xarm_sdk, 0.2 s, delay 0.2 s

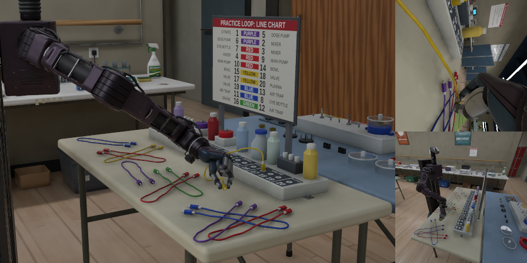R 541 -435 59, -7 -69 -72, 95 -25 16, 1, tips 9 29 104, 13 48 105, 5 38 53, -8 34 48, -18 34 43. Base. Camera 129 -1753 526, 24 94 -22, 97 -25 0
arm.set_servo_cartesian([541.0, -435.2, 59.0, 167.5, 42.7, 66.5])
arm.set_gripper_position(14)
arm.move_thumb(9.0, 29.1, 104.1)
arm.move_index(13.3, 48.4, 105.4)
arm.move_middle(5.5, 37.8, 52.6)
arm.move_ring(-8.2, 34.1, 47.7)
arm.move_little(-18.2, 33.8, 43.1)
base.move(0.0, 0.0, 0.0)

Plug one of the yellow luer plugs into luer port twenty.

arm.set_servo_cartesian([544.3, -430.2, 74.8, 166.0, 36.7, 66.2])
arm.set_gripper_position(0)
arm.move_thumb(12.8, 39.0, 101.2)
arm.move_index(14.3, 39.2, 102.3)
arm.move_middle(5.5, 37.4, 53.1)
arm.move_ring(-8.2, 35.2, 47.2)
arm.move_little(-17.9, 33.9, 43.0)
